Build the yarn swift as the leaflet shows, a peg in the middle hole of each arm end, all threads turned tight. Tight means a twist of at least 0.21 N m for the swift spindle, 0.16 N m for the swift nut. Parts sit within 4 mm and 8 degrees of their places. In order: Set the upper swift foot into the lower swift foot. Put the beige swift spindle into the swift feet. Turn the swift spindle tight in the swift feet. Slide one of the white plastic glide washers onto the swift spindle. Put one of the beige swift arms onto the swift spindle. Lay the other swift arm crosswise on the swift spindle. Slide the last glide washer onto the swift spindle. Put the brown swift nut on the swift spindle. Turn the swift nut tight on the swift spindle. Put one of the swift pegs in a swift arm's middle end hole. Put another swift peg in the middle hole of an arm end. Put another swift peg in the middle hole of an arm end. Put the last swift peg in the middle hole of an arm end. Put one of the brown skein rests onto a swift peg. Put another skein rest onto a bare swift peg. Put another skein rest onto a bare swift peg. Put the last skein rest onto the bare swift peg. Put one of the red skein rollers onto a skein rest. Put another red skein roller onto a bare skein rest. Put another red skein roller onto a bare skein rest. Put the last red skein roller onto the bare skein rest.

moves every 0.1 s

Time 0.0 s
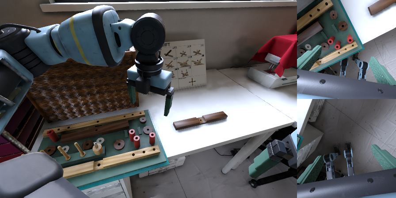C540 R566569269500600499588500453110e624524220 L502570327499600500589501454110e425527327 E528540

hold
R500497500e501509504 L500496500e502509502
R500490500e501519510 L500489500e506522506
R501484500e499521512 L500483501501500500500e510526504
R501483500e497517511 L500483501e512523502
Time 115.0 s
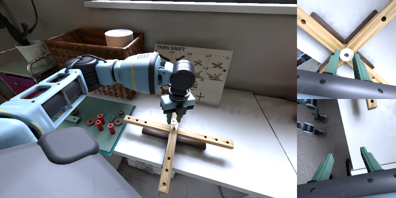C541 R604585276466593510528500596062e621553196 L528603333500600500597500523030e450553343 E539541

L503506487
L502506492
L501506497
L500507500
L500508500
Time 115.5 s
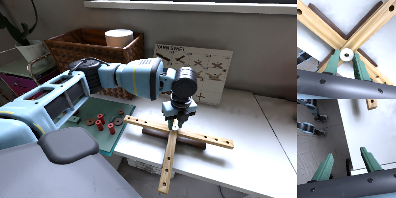C541 R604585276466593510528500596062e621553196 L529607330500600500597500522030e452555342 E539541

L500508500
L500507500e498499500
L500505500
hold
hold
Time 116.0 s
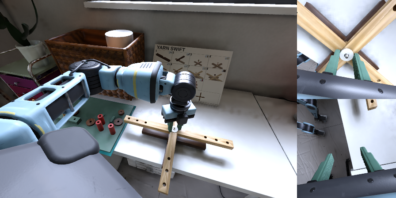C541 R604586276466593510528500596062e621554196 L529610330500600500597500523030e451556342 E539541

hold
L500500500499500500515
hold
L500500500500500500500
hold
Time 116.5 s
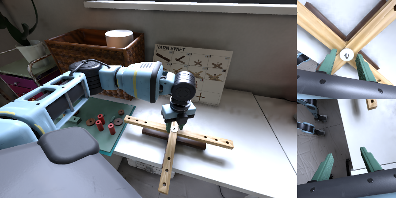C541 R604586276466593510528500596062e621554196 L529610330500600500597500522045e451556342 E539541

L500498500
L499487501
L495477503
L480481511500501500500
L465491519500502500500
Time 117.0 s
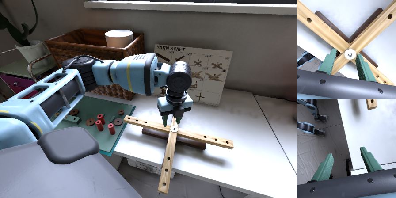C541 R604586276466593510528500596062e621554196 L522603333500600500598500521045e447553343 E539541

L457497523500503500500
L457499523500503500500
L457501523500503501500e457495495
L457503523500503501500e459494493
L457504524500502500500e459496490
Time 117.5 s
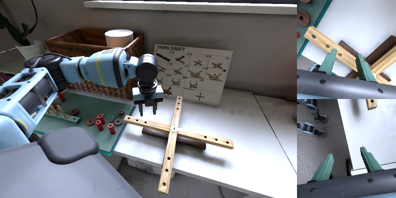C541 R604585276466593510528500596062e621553196 L499603346500600500599500516045e423550341 E539541

L457506523500502500500
L457508523500503500500
L457510523500503501500
L458511523501502501500
L459513522501502500500
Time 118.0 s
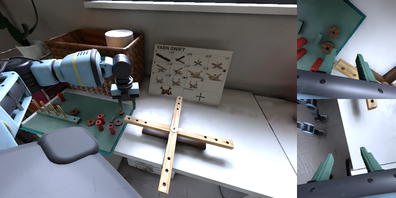C541 R604586276466593510528500596062e621554196 L475608359500600500599500511045e403550333 E539541

L465512519500502500500
L473510515
L486506508
hold
hold
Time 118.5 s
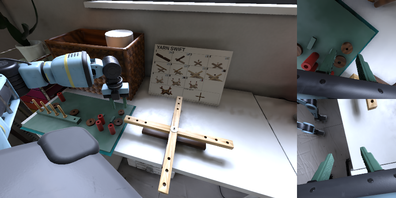C541 R604586276466593510528500596062e621554196 L466612364500600500600500510045e396550329 E539541

L501509500
L501518501
L500521501
L501519500
L500515499
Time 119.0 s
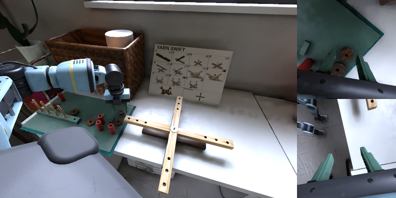C541 R604586276466593510528500596062e621554196 L466621364500600500600500510045e397552330 E539541

L500510500
L500505500
hold
hold
hold
R492504510 L500500500500501500460
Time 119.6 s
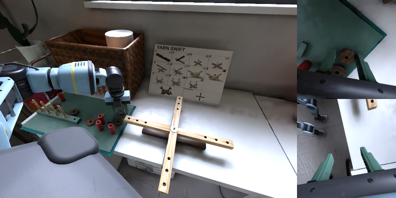C541 R604586276466593510528500596062e621554196 L466623364500600500599500510045e398553330 E539541

R482508520 L500498500500500500460
R472513530 L501490500500499500462
R467515536500501500500 L503479499e500491501
R464516539 L513472494500495500500
R464516539e483504538 L524470488500490500500
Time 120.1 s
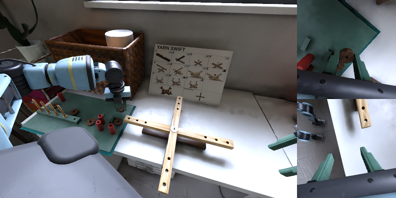C541 R589592293466594510529500596062e616557212 L469615363500600500599500513031e398550330 E539541

R464516539 L531473483500488500500
R464516539500501500500 L536476481500486500500
R465516538 L540484480500484500500
R468515535501501500500 L542491479499483500500
R475512527 L543495478499483500500
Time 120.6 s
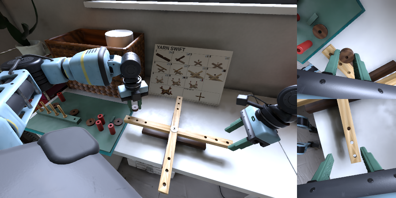C541 R570601314466594510530501595062e603560233 L489604352500600500592500540031e412550337 E539541

R484507517 L542496478500483499500e538500512
R493503508 L542496477500483499500
L542496478500483499500
L542497478500483500500
L542497478500484500500
